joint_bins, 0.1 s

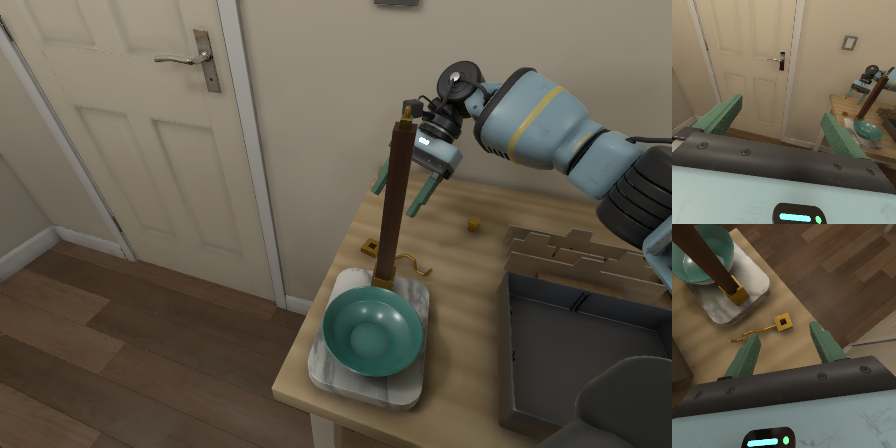R joints 110 49 -70 59 -62 97 -96, 594 -335 97, -13 63 -77, 95 30 8, 69. L joints 54 39 46 140 -90 88 -4, 400 353 336, 84 -54 -10, -55 -83 -13, 110. Torso joints 337. Base. Head -26 41. Camera 213 -37 446, 68 -33 -65, -43 -90 0

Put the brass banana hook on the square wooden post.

130 119 124 115 122 135 118 167 128 128 128 128 128 128 128 255 128 128 128 128 128 128
